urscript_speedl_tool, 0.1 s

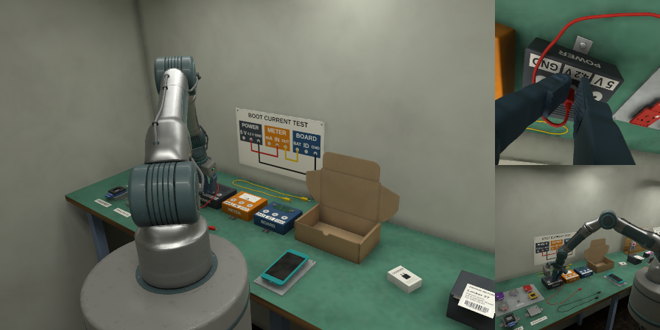R -196 686 1397, 8 96 25, -82 -8 57, 10. Base. Camera 1606, -2 39 92, 100 6 0

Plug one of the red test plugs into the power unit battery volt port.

speedl(in_tool([0.000, 0.000, 0.000, 0.00, 0.00, 0.00]), a=5)
rq_move(193)
set_base([0.000, 0.000, 0.00])
